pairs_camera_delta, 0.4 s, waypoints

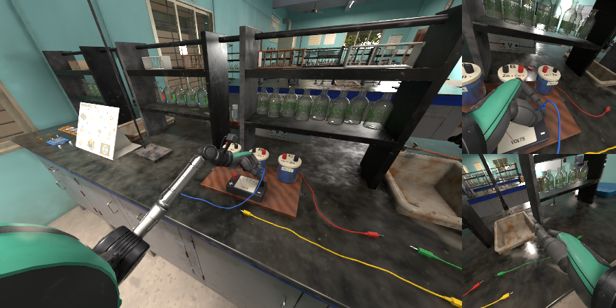R 624 203 112, -23 25 94, 94 -21 28, 0, tips 64 96 80, 23 80 105, 4 84 111, -14 78 105, -31 69 91. L 112 74 580, 71 71 5, -44 50 -75, 2, tips 15 -35 124, 16 -57 126, 7 -45 64, -10 -43 58, -21 -42 52. Base. Head 25 28. Camera 485, -3 -85 -53

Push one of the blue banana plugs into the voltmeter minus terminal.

R: position x=+0 y=+0 z=+0 thumb thumb_x=+0 thumb_y=+0 thumb_z=+0 index index_x=+0 index_y=+0 index_z=+0 middle middle_x=+0 middle_y=+0 middle_z=+0 little little_x=+0 little_y=+0 little_z=+0 | L: position x=+0 y=+1 z=+1 rotation rx=-0.1 ry=+0.0 rz=+0.0 grip=-2 thumb thumb_x=+1 thumb_y=-7 thumb_z=-2 index index_x=+1 index_y=+7 index_z=-2 middle middle_x=+0 middle_y=+0 middle_z=+0 ring ring_x=+0 ring_y=+0 ring_z=+0 little little_x=+0 little_y=+0 little_z=-1 | base forward=+0 left=+0 turn_left=+0.0
